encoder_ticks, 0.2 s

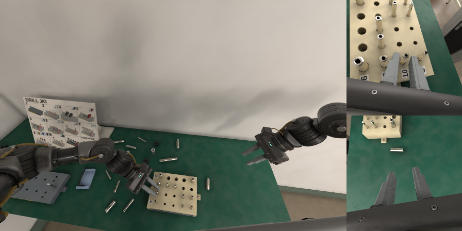R joints 91 80 -107 127 -52 15 -133, 350 -330 210, 0 57 -82, 100 0 0, 30. L joints 55 36 -94 110 -47 6 32, 295 60 72, -40 -64 -66, -85 53 1, 19. Torso joints 850. Base. Camera 130 -7 726, 68 -5 -73, -8 -100 0
3079,2962,829,3496,1461,2217,533,30,2679,2455,978,3303,1512,2121,2411,19,850,0,0,2048

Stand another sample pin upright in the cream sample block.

3079,2962,829,3496,1462,2217,533,30,2702,2477,991,3329,1494,2137,2447,16,850,0,0,2048
